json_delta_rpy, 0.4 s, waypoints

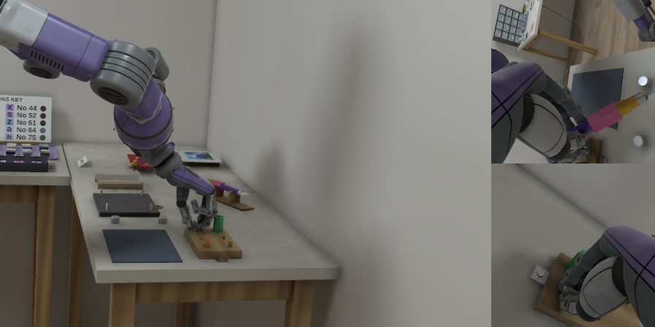R 509 18 37, 8 0 -100, 100 1 8, 4, tips 15 36 124, 24 54 126, 6 55 125, -10 40 65. L 427 164 169, 41 -29 -87, 62 79 3, 7, tips 15 -36 123, 25 -57 126, 7 -58 125, -10 -42 56. Base. Camera 217 -1682 528, 22 96 -20, 97 -21 8

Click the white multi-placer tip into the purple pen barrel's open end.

{"right": {"position": {"x": -0.3, "y": 0.1, "z": 1.0}, "grip": 0.00, "thumb": {"thumb_x": 1.8, "thumb_y": 11.4, "thumb_z": -3.1}, "index": {"index_x": -1.6, "index_y": -7.1, "index_z": -2.3}, "middle": {"middle_x": -0.3, "middle_y": -3.9, "middle_z": -1.4}, "ring": {"ring_x": 0.0, "ring_y": 0.0, "ring_z": -4.3}}, "left": {"position": {"x": 0.1, "y": 0.0, "z": 0.3}, "grip": 0.00, "thumb": {"thumb_x": 8.4, "thumb_y": -43.9, "thumb_z": -27.9}, "index": {"index_x": -7.3, "index_y": 25.2, "index_z": -13.2}, "middle": {"middle_x": -3.0, "middle_y": 24.3, "middle_z": -15.3}, "ring": {"ring_x": 0.0, "ring_y": 0.0, "ring_z": -0.1}}, "base": {"forward": 0.0, "left": -0.1, "turn_left": 0.0}}
